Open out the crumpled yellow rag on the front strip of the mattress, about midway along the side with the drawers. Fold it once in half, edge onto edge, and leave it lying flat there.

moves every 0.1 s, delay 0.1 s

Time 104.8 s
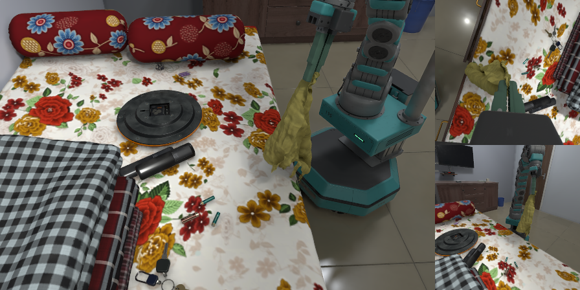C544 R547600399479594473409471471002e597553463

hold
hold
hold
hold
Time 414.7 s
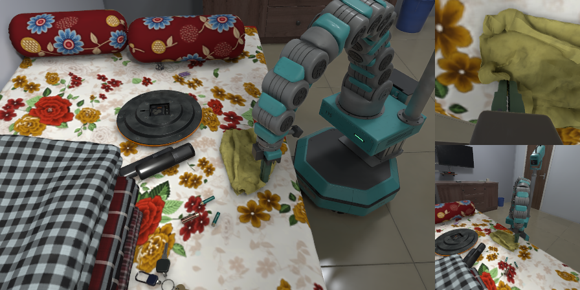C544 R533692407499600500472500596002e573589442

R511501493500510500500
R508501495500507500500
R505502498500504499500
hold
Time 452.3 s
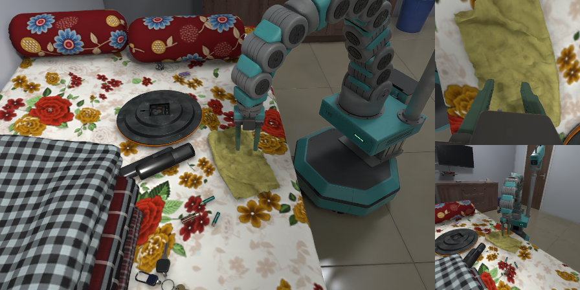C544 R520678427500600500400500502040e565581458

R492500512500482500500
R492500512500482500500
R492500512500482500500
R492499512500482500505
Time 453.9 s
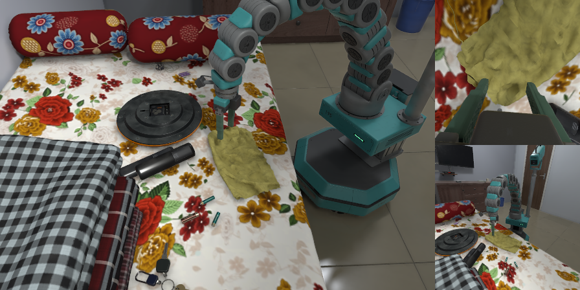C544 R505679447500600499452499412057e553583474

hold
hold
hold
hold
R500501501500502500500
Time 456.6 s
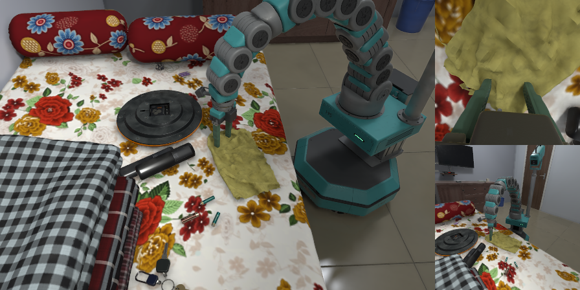C544 R503692449499600501439501421048e549589472

R509504494501484499500
R510504493501482499500
R510504494501482499500
R510504495501482499500
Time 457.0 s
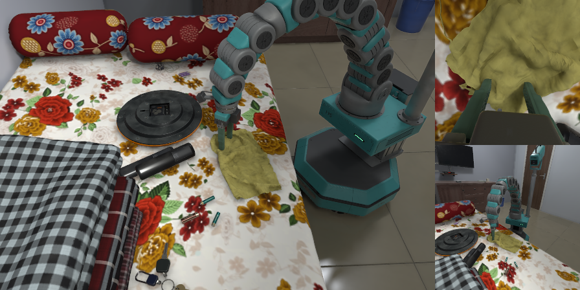C544 R506692446499600501458501409048e551589471

R510505495500483499500
R511505495500486499500
R517504494501490499500
R525504494501493499500
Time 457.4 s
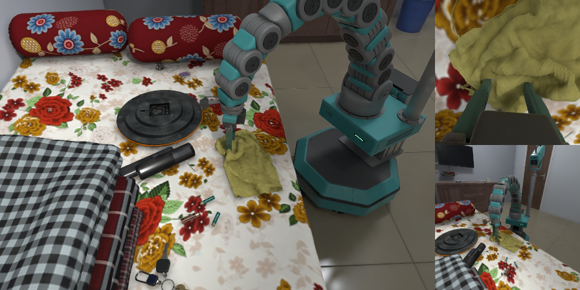C544 R510692444499600501481500402048e553588471

R529505495501494499500
R531504497501494499500
R531504498501495499500
R531504499501495499500
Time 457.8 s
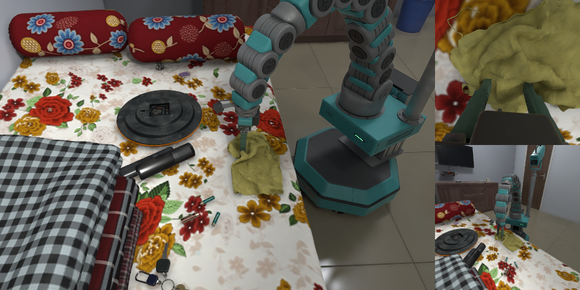C544 R521692441499600501490501400048e561585470

R530504499501495499500
R530504499501495499500
R531504499501495498500
R530504499501495498500
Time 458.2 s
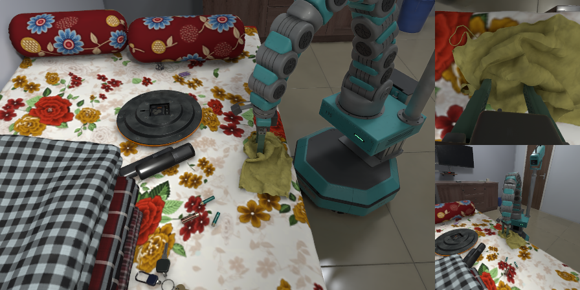C544 R533692440499600501497501400048e569581470

R530504499501495499500
R530504499501495499500
R524504499501496499500
R518504500501497499500
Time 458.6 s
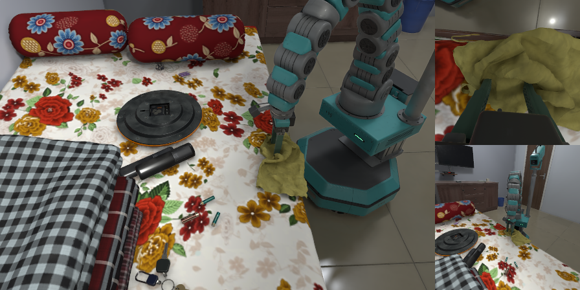C544 R546692439499600501504501400048e577579470

R511504501501498499500
hold
hold
hold
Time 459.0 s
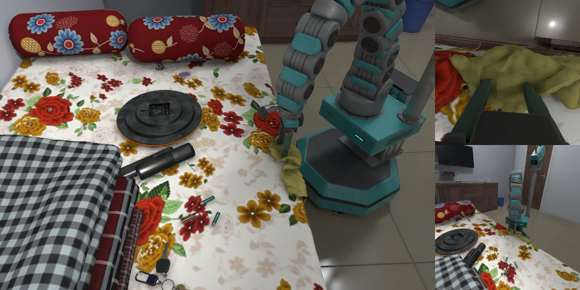C544 R550692439499600501507501400048e580578470

hold
hold
hold
hold
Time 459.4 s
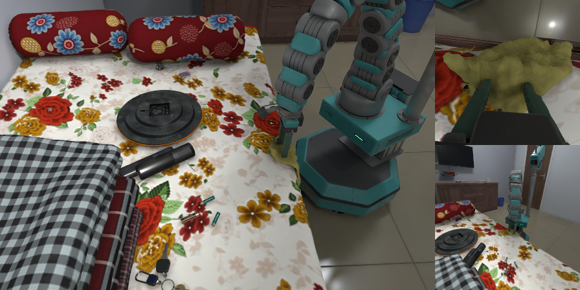C544 R550692439499600501507501400048e580578470

hold
hold
hold
hold
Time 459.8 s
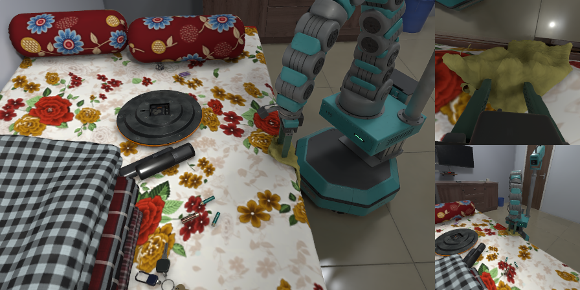C544 R550692439499600501507501400048e580578470

hold
hold
hold
hold
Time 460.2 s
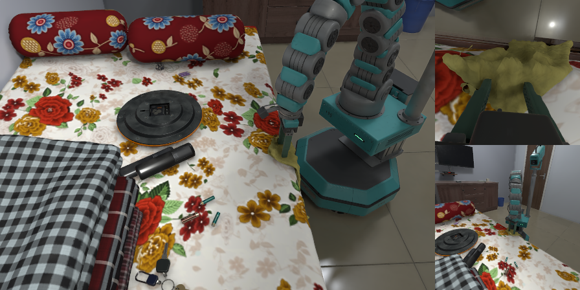C544 R550692439499600501507501400048e580578470

hold
hold
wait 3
R496504501
R490505501
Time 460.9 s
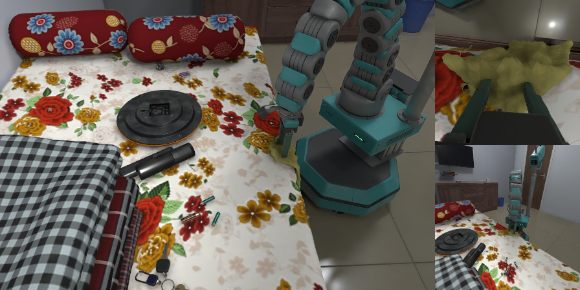C544 R550692439499600501507501400048e580578470

R482505502501501500500
R476505503502502500500
R473505502502502500497
R472505501501502500509
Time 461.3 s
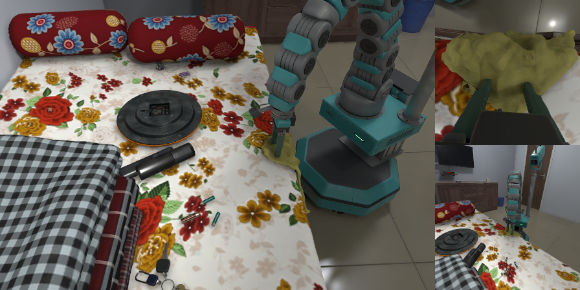C544 R543692439500600501506501400048e574580470

R472505502501502500490
R472504503501502500500
R473505504502503500500
R474505505502503501500
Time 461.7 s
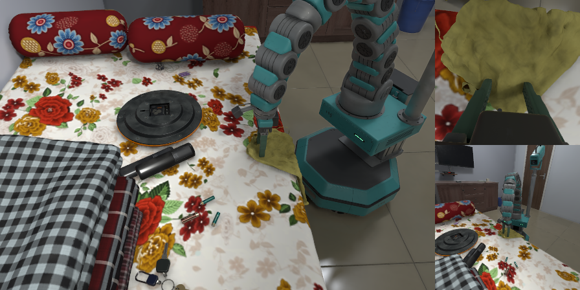C544 R531692440501600501503501400047e566583471

R475505506501506501503
R477504508501511500500
R478504511502515500500
R477505512502517501500
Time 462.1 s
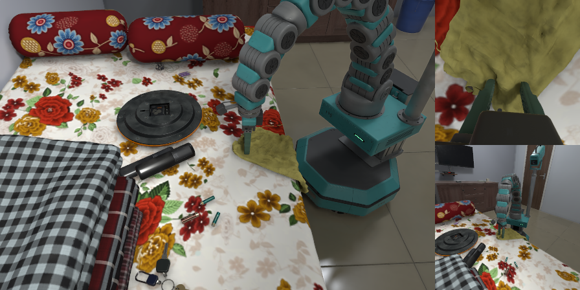C544 R521692442501600501493501400038e559585471

R477505513501518501500
R478505515501518500500
R485504512501518500500
R494504509502519500500
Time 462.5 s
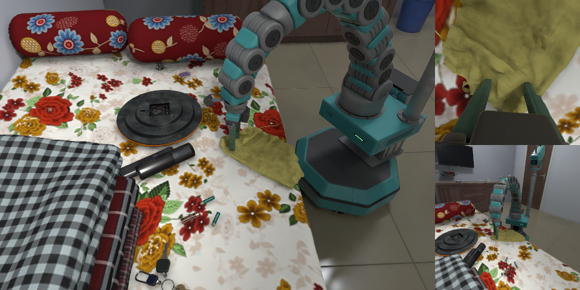C544 R511692447501600501468501405048e553588473

R499504506502519500500
R500504506502518500500
R501505506501517500500
R502505505501516500500
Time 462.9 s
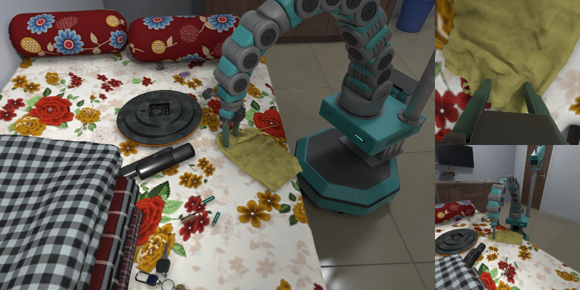C544 R510692450501600501444502417048e553587474

R502504505501513499500
R502504504501508499500
R501505502501504499500
hold
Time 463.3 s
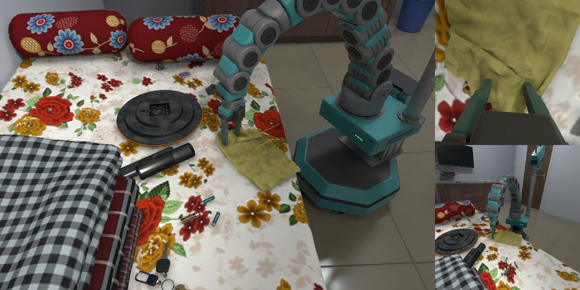C544 R510692451501600501430501429048e553587475

hold
hold
R501504502501501499500
R501504503501503499500
R502504503501506499500
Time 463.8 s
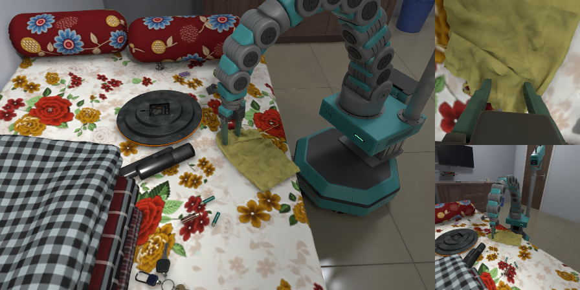C544 R510692451501600501428501431048e553587475

R503504505501510499500
R503504506502514499500
R503504507502517499500
R505505506501518499500
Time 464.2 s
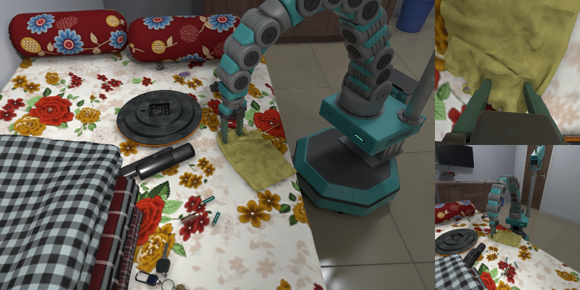C544 R511692453501600501418501443048e554586475

R507504507501518499500
R509504507501518499497
R510504506501517499490
R510503504501514498490
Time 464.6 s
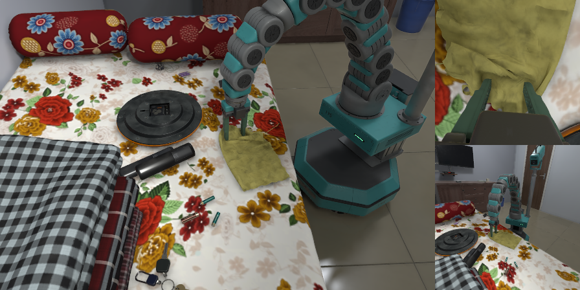C544 R513692455500600501406500467048e556585476

R508504503501509498490
R506504502500505499500
R504504502500503499508
hold
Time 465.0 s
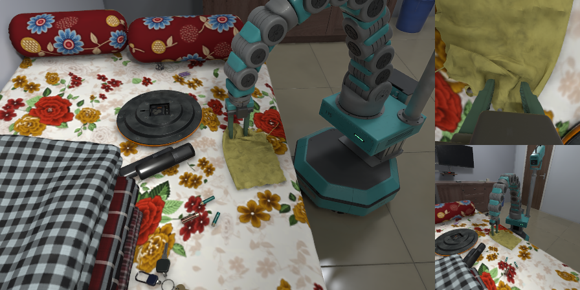C544 R516692455500600501402501479038e558584476

hold
hold
hold
hold
hold
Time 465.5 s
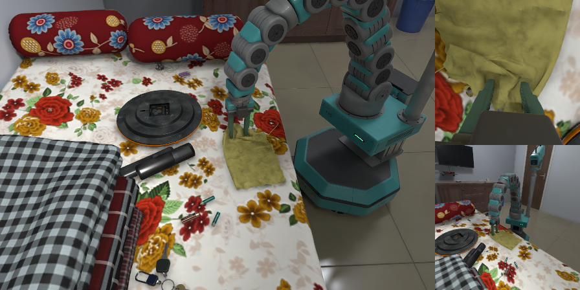C544 R516692456501600501402501479042e558584476

hold
R500496501
R501490500
R502480499500501499500
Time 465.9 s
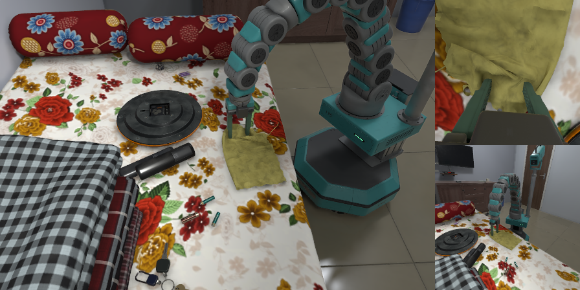C544 R516691456501600501402501479047e559584476

R504473498500503499503
R504480497500509500500
R503490497500514500506
R503496498500517500500
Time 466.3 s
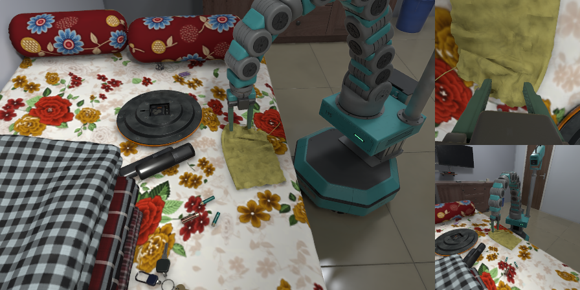C544 R517683455502600501401502486047e562579476

R503497498500517500506
R504497498500517500500
R504497498500517500503
R504497497500517500500
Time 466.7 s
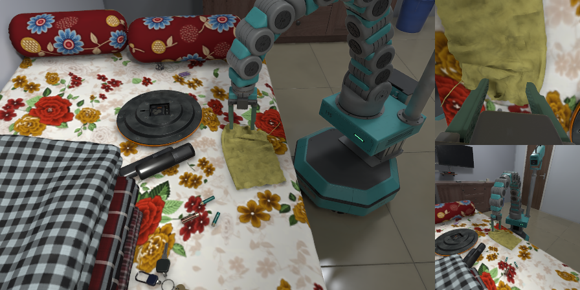C544 R519682453502600501401502512056e564578475

R504498497500517500500
R504498497500517500500
R504498497500517500505
R504498497500517500500
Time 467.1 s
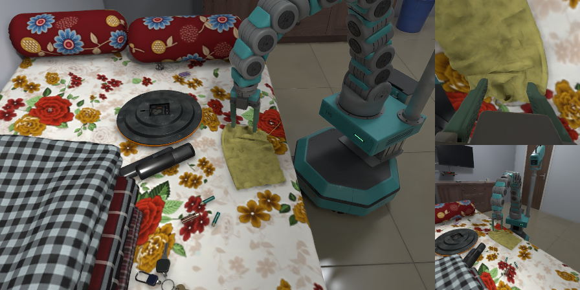C544 R520681452502600501407502537059e566578472

R505498497500517500503
R505498497500517501500
R505499497500517501503
R505499497500517500500
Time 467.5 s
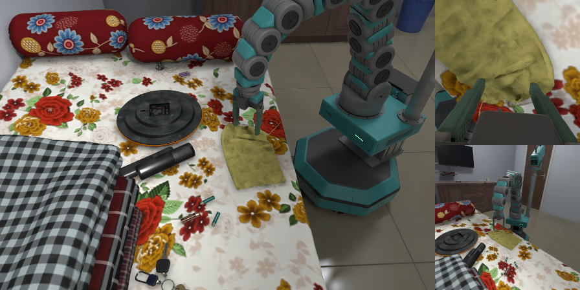C544 R522680450501600501420501560067e569577470

R505499497500517499500
R505498497500517500500
R504498497500517500505
R504498497500517500500
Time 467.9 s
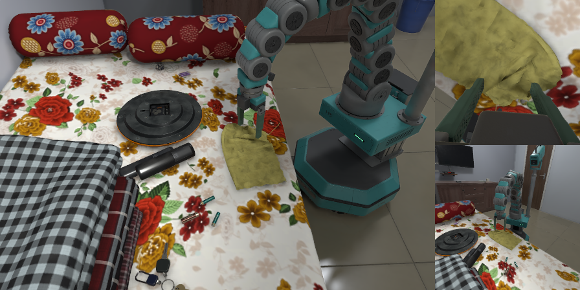C544 R524680448501600501438500579070e571577468

R504499497500517500503
R505498497500517500500
R505498497500517500500
R504498497500516500500
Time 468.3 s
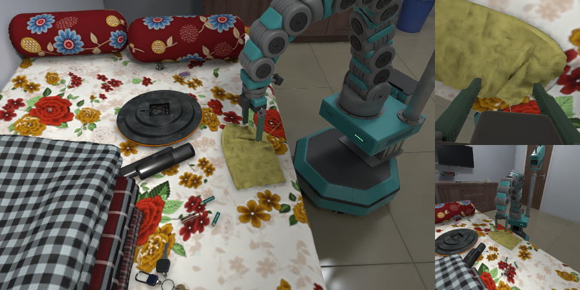C544 R526679447502600501461500592078e574577465

R503498498500514500503
R502498499500510501500
R501499499500506501500
R501499500500503500500
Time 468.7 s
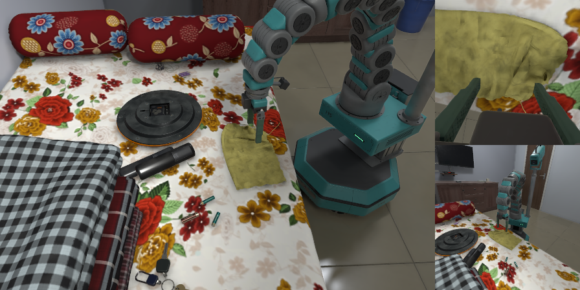C544 R527679445501600501481500598080e576577464

hold
hold
R500499501499497500500
R500499501499495500500
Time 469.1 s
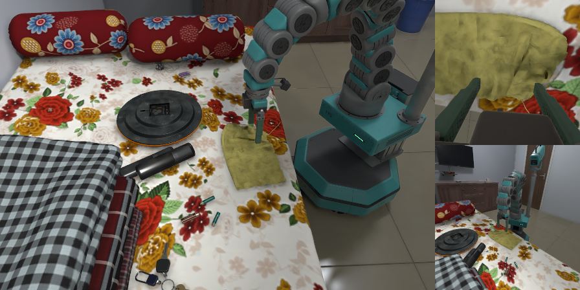C544 R528679445501600501483499599080e576578463

R500500501500491500500
R500500502500487500496
R500500502500484500500
R500500502500483500494
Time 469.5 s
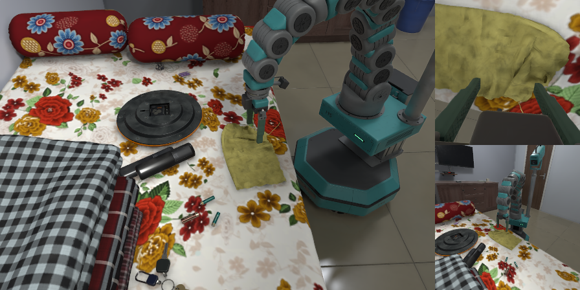C544 R527679445501600500470500596080e575577464

R500501501500482500500
R500501502500482500500
R500501502500482500500
R500500502500482500496
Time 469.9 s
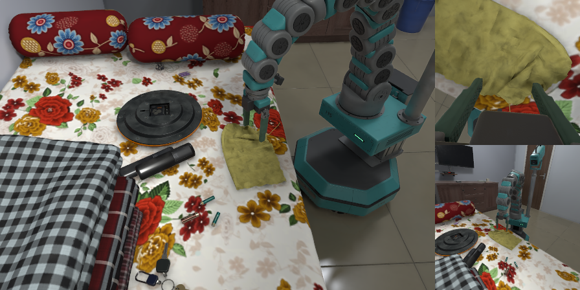C544 R527679446501600501446500584074e574577466

R500500502500483500500
R500500502500483500500
R500501502499482500500
R500501502499482500496
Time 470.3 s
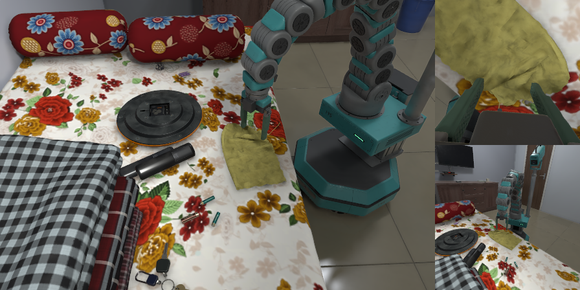C544 R527680446501600501425500567070e573577467

R500500502500482500500
R499500501500483500500e500501499
R499500501500483500500
R500500502500482500496
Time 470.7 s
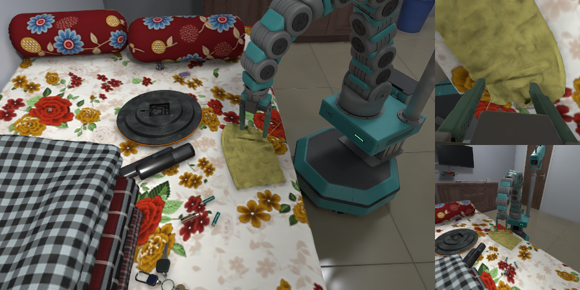C544 R527681447501600501410500544066e572576469

R500500502499482500500
R499500502499483501500
R499500501500483501500
R500500501500482500496
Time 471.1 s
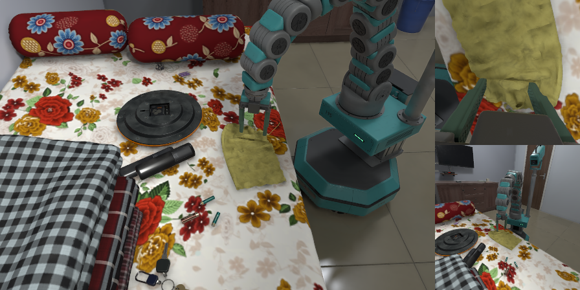C544 R527681447500600500402500519062e571576471

R500501502500482500500
R499501502500482500500
R499500501500482500500
R500500501500483500496
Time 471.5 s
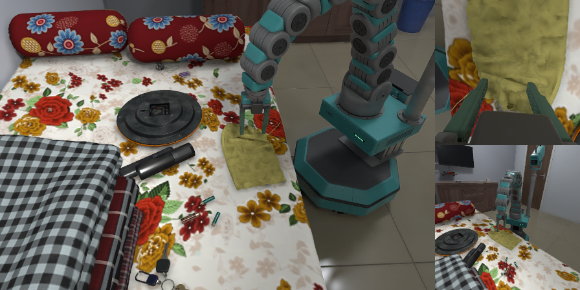C544 R527682448500600501400500491058e570577472

R500500502499483500500
R500500502499482500500
R500500502500482500500
R500500502500483501496
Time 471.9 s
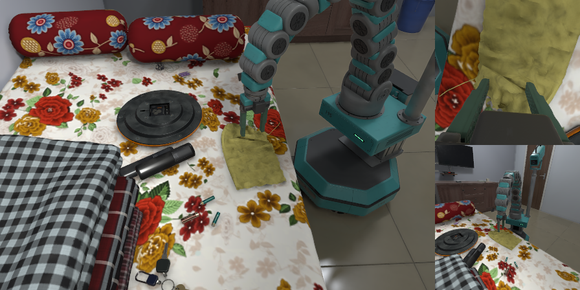C544 R526682448500600500406500465054e569577475

R499500502500483501500
R500500502500482500500
R500501501500482500500
R500501501499483500496
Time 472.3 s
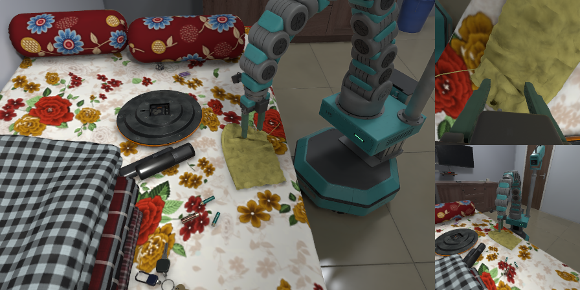C544 R526682449500600501419500441050e568577476

R500500502500483500500
R500500502500482500500
R500500501500482500500
R500500502500482500496
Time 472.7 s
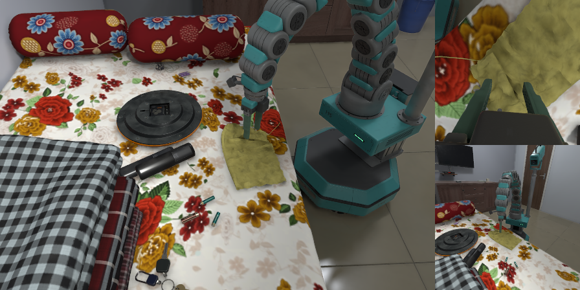C544 R526683449500600500438500421046e567578479

R500500501500482500500
R500501501499483500500
R499501502499483500500
R500500502500482500496
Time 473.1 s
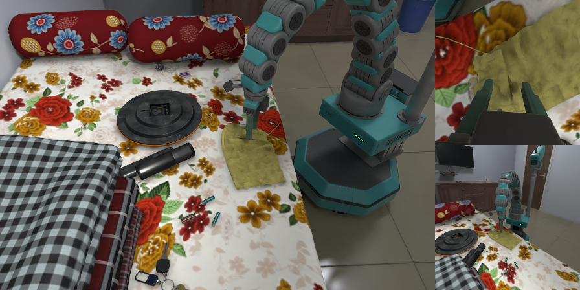C544 R526684449500600500462500408042e565579481

R500500501500482500500
R500500501500483500500
R500500501500483500500
R500501501499483500496
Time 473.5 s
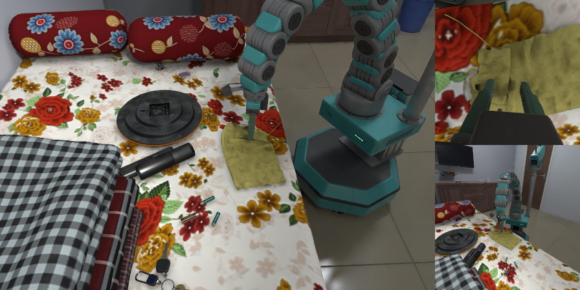C544 R526684450500600500488500401038e564580483

R500501501499484500500
R500501501500486500500
R499507502500491501500
R500514502
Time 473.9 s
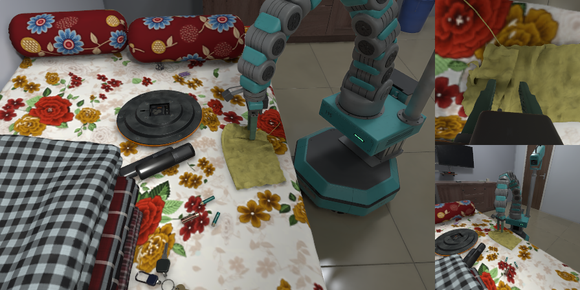C544 R526685450500600500512500401034e563581485

R500515502500499500500
R501513502
R501508501
hold
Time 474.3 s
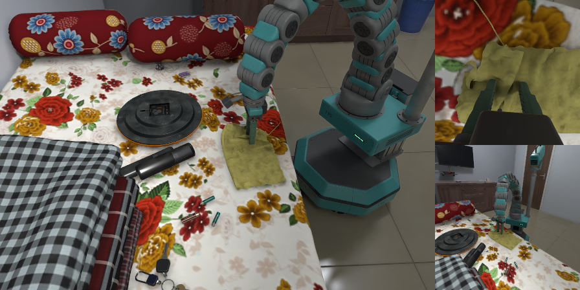C544 R525691450500600500515500401034e561584484

hold
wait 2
R500500501
R500502501
R501503501
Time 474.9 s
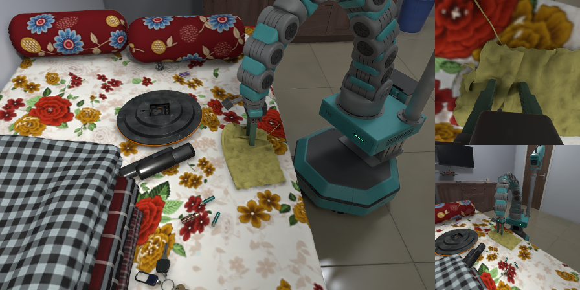C544 R525692450500600500515500401034e561584484

R501504501
hold
R500503501
R500503501500500500507
R500503503
R500503504500500500513
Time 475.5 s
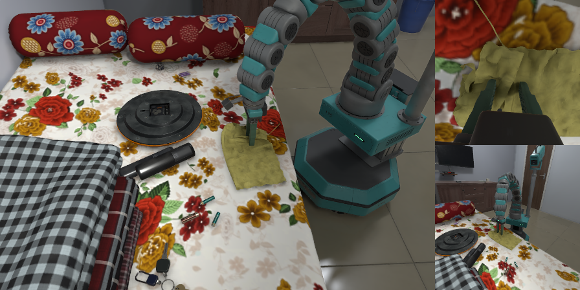C544 R525692450500600500515500401034e561585484

R500503505
R501503505500500500510
R500502505
R500502504499500500507
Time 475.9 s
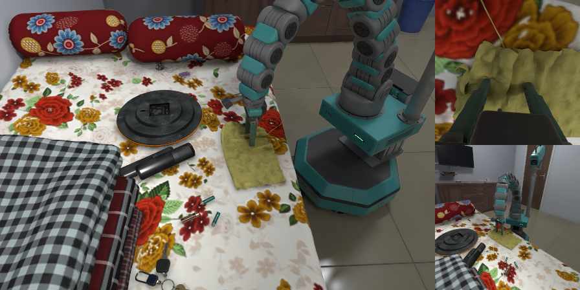C544 R525692452500600500515500401054e561584485

R500503504
R500503504500500500507
R500503505
R500502504
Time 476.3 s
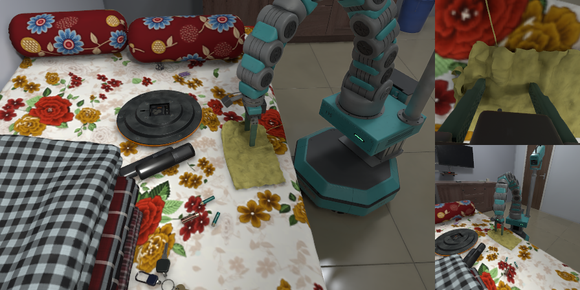C544 R525692454500600500515500401067e561584486

hold
hold
R500495501
R500488501
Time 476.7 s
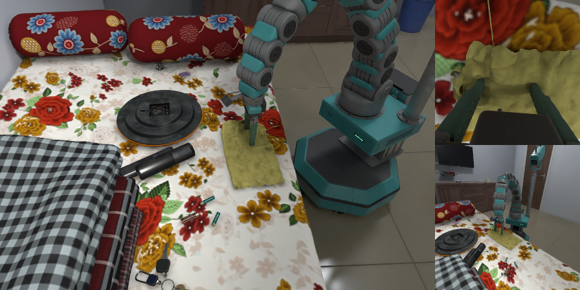C544 R525692454500600500515500401068e561584487

R501476498500501500500
R502468495500502500500
R501475492500508500500
R500488490500514500500
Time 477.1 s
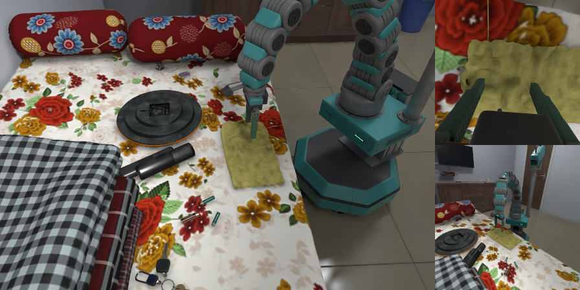C544 R525682453500600500512500401068e564580488

R502496488500517500500
R503497486500518500503
R503497485500517500500
R503498485499517500504
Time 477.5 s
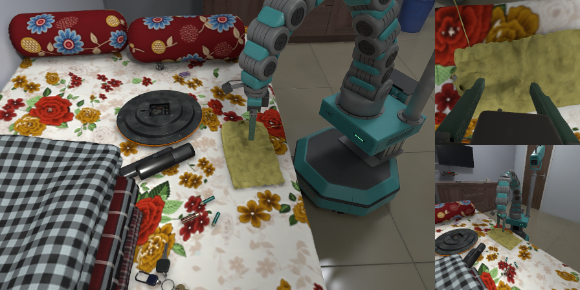C544 R526680447500600500486500401068e565578482

R503498485499517500500
R502498485500517500500
R502498485500517500500
R502498485499517500500
